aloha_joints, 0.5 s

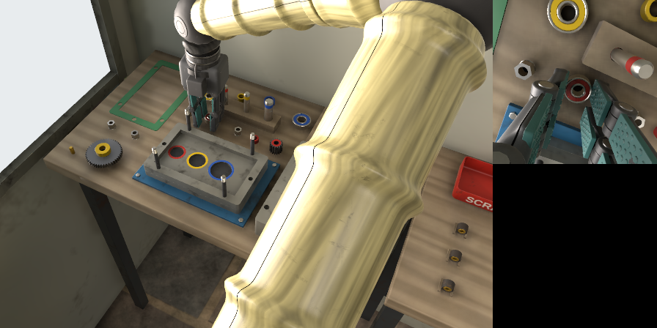R joints 122 22 43 97 -59 -58 60, 775 -84 26, -1 0 -100, -13 -99 1, 25. Torso joints 536. Camera 116 -295 707, 62 12 -77, 20 -98 0
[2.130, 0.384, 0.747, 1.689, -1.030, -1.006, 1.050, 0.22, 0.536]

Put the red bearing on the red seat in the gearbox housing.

[2.192, 0.442, 0.852, 1.702, -1.023, -1.149, 0.694, 0.00, 0.536]
